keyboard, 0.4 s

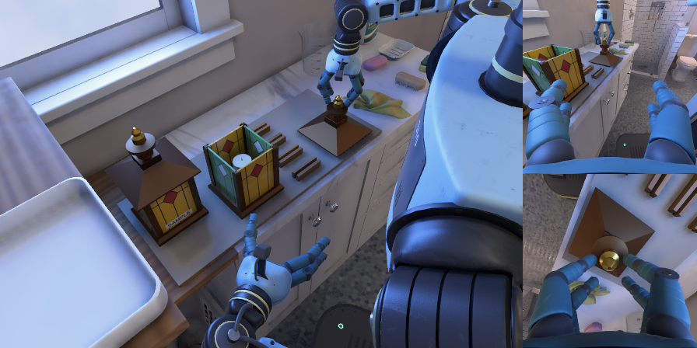R 172 574 778, -1 100 0, -95 -1 30, 34, tips 18 -25 131, 19 25 131, -19 25 131, -19 -25 131. L 13 549 335, 39 24 89, 91 0 -40, 112, tips 19 66 131, 19 -66 131, -19 -66 131, -19 66 131. Base. Camera 700, -4 74 67, 100 6 0

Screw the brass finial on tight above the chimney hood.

R> a15 s5 q50
